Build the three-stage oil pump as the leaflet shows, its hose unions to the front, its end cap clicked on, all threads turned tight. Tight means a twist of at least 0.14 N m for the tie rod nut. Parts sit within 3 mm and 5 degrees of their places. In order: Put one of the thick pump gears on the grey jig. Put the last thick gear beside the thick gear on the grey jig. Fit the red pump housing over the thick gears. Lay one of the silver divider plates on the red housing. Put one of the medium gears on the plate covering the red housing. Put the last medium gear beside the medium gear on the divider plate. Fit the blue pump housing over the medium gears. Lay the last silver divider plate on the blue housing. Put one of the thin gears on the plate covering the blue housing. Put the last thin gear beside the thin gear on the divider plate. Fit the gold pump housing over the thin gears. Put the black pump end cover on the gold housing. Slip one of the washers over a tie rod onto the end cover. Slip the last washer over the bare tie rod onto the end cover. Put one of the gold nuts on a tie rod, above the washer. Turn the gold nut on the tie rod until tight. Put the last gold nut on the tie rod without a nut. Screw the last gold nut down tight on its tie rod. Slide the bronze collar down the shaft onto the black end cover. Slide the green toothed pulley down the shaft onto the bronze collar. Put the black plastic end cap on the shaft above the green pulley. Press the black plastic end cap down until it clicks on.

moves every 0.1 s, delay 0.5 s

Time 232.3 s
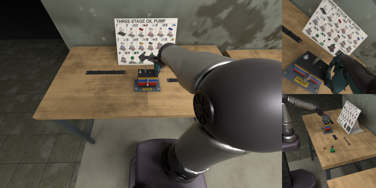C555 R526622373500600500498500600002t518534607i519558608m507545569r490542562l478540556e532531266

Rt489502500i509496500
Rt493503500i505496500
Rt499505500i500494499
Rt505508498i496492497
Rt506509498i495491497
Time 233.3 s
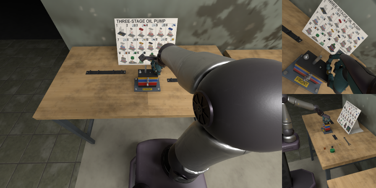C555 R526622373500600500498500600000t509536607i526555607m507545569r490542562l478540556e532531266

hold
Rt506508496i497494496
Rt505508496
hold
Rt502499499i499501499
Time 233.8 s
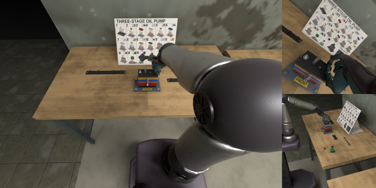C555 R526622373500600500498500600001t515535607i523557608m507545569r490542562l478540556e532531266

Rt502498499i499504499
Rt501497499i499505499
Rt497498500i503503500
Rt492500500i507500500
Rt490502500i510497500
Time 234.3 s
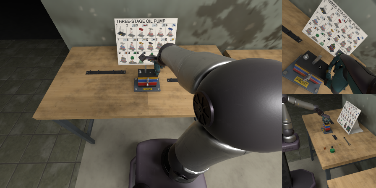C555 R526622373500600500498500600002t518534607i519558608m507545569r490542562l478540556e532531266

Rt491502500i507496500
Rt496504500i502495500
Rt502507499i497493498
Rt506509498i495491497
Rt507507498
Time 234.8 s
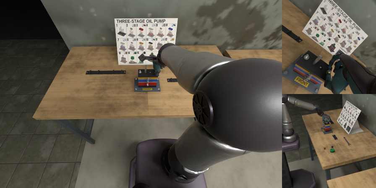C555 R526622373500600500498500600005t513532606i525561607m507545569r490542562l478540556e532531266

hold
Rt507506497i496494496
Rt507506496
Rt507507496i495494496
Rt507507496
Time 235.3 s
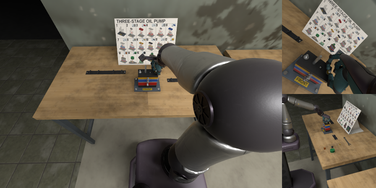C555 R526622373500600500498500600000t510536607i526555608m507545569r490542562l478540556e532531266

Ri496494496
Rt505508496
Rt505508496
Rt502499499i499500499
Rt502498499i499503499
